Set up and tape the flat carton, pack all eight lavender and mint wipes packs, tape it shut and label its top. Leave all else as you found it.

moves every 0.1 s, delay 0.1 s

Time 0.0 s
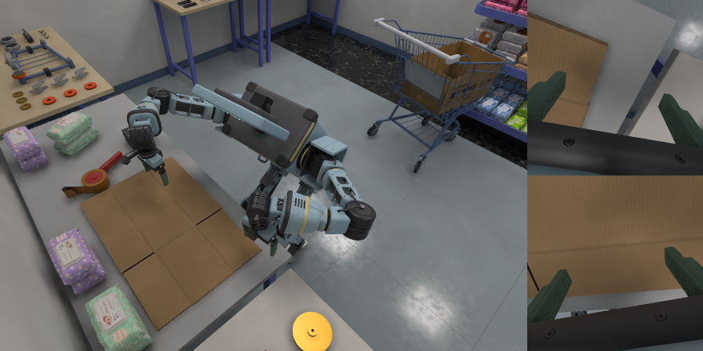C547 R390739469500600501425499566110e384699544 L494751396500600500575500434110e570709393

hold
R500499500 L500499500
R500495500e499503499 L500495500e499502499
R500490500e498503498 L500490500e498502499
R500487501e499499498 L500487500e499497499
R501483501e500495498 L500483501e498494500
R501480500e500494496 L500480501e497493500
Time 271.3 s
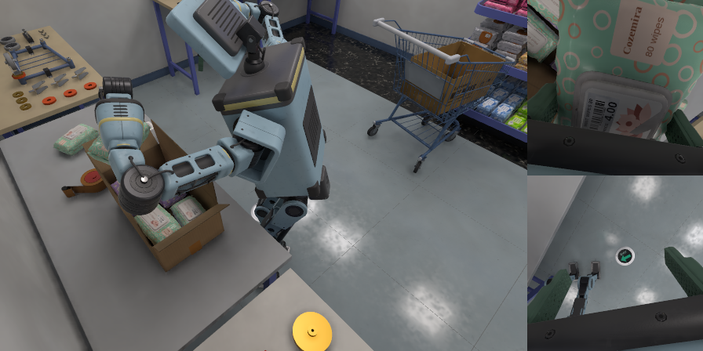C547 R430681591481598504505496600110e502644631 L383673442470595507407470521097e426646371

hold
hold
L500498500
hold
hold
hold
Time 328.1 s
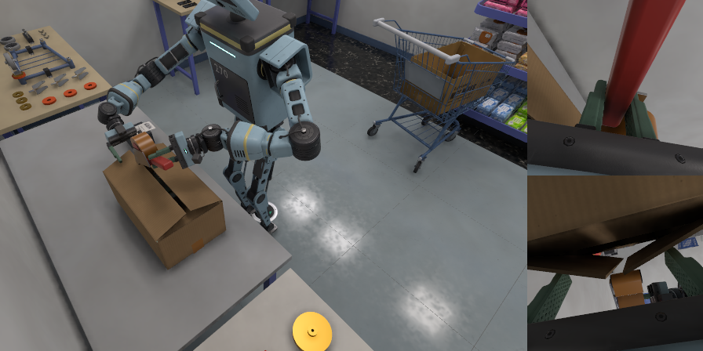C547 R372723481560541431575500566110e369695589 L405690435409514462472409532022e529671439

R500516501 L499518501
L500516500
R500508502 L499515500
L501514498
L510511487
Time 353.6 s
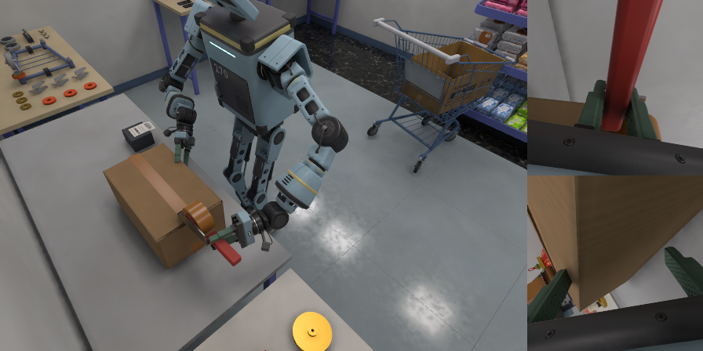C547 R412740487494555417503583555110e383716603 L461713371411503455492401510023e549667443

L514515483501499501500e486507496
L501514497
L492511506
L490510510
L493514508
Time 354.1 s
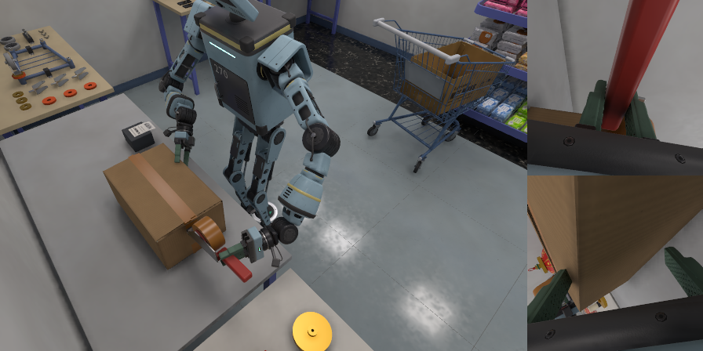C547 R412740487494555417503583555110e383716603 L465721367411502454493401509022e544671442

L495518505
L495521504
L497520502
L507512490
L518501477
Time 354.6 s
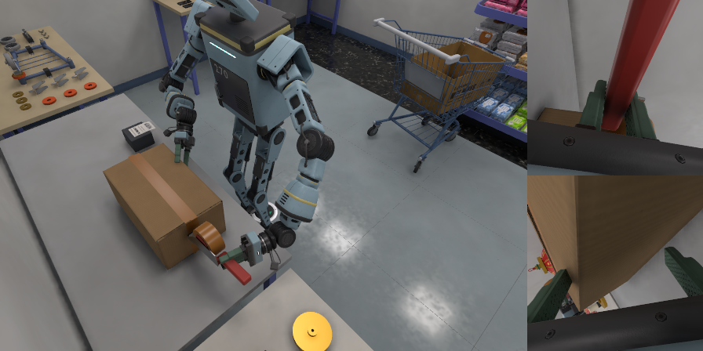C547 R412740487494555417503583555110e383716603 L465731367411502454493401509022e537678442

L523485473501499500500
L519474478499499499500
L515461483498499499500
L510454489498500498500
L504450496498500498500
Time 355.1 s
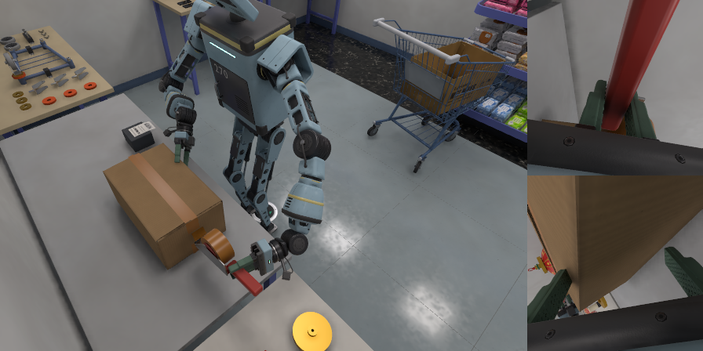C547 R412740487494555417503583555110e383716603 L475719355412504453490401511022e541670441

L498451503498500499500
L492451509498501499500
L490453511
L493471508
L497490503500500501500
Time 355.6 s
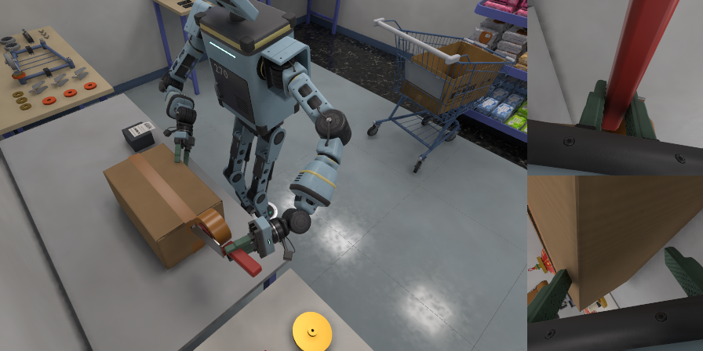C547 R412740487494555417503583555110e383716603 L472693358412505453486402515022e555658445

hold
hold
R501491502 L474480513495502509500
R502476505503500499500e490489495 L449461527490504516500
R504463517501500496500e486487504 L441453533489502518500
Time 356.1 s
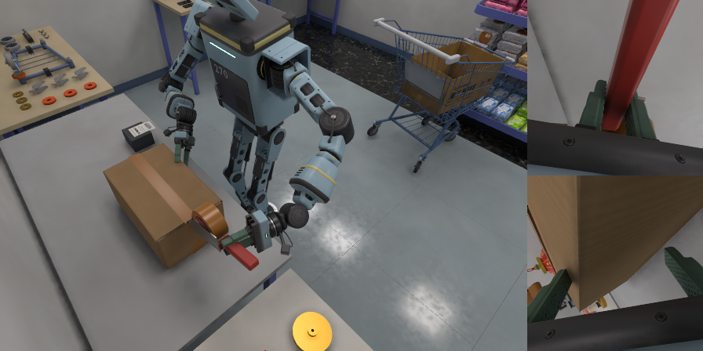C547 R412737487494557418504582557110e381714602 L465687362411495455495403522022e553659444

R506460529500501490500e486489516 L448455533490499517500
R506458533500502479500e485489524 L454461535493496514500
R502455530499502469500e483486529 L460464534495494512500e487500495
R490459529500502465500 L464472532498493508500
R477466528502502467500 L467480531501493504500
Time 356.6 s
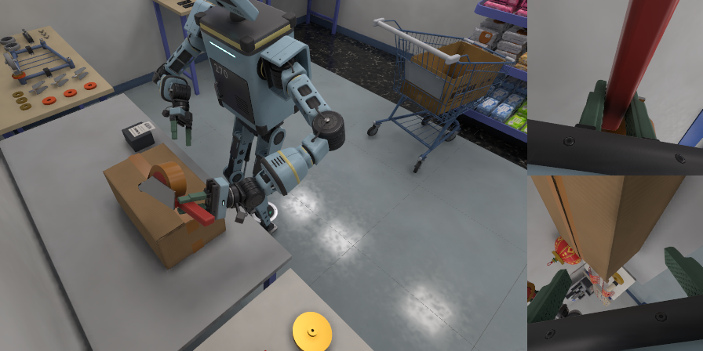C547 R414715502513555418534576556110e373707616 L439665380419466452517409537022e546660441

R463477525503501472500 L472487530502494501500
R453488523504501478500 L476493529503495498500
R446492522505501481500e495482534 L477497530504496495500
R443492523506500480500e504496524 L476501535504498492500
R442493525507500479500e502497516 L476506540504500489500
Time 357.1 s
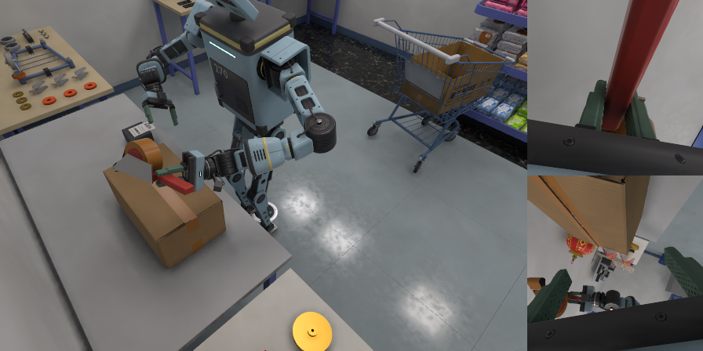C547 R390705516535551421565548560110e368696635 L424660397423472442508406534022e540659440

R439492527508500478500 L475511549504503485500e487490495
R436490528509500477500 L476514557504506482500e486487496
R436489528509499478500 L479515563502510480500e487486497
R442490525509499480500 L484516563501512480500
R465496515506500487500 L491514541501508487500
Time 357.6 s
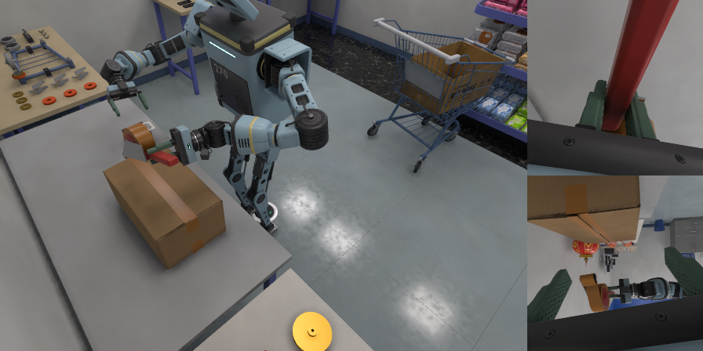C547 R353700532557543430576504565110e364690634 L411669430412506452476408532022e533652438

R488498505 L497503515
hold
hold
hold
hold
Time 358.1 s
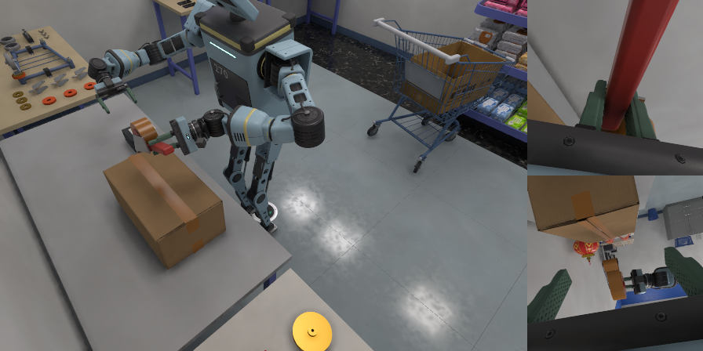C547 R350699533558542430577501564110e363689633 L410670434411510454473409533022e532652437

hold
R500500499
hold
hold
R500501500
hold
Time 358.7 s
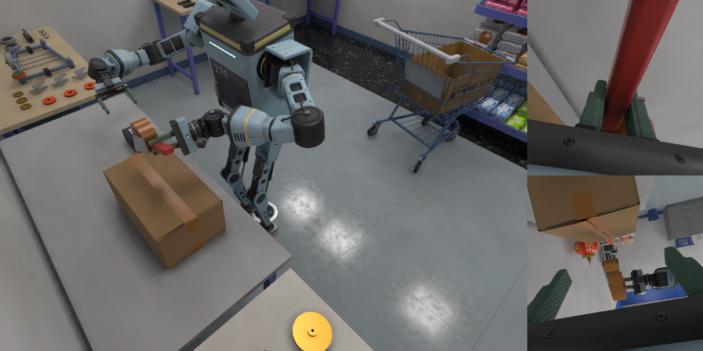C547 R350700533558542430577500564110e363689632 L410670434412510454473409533022e532652437

B500499499
B501496495
B501491488
B501486481
B502482475
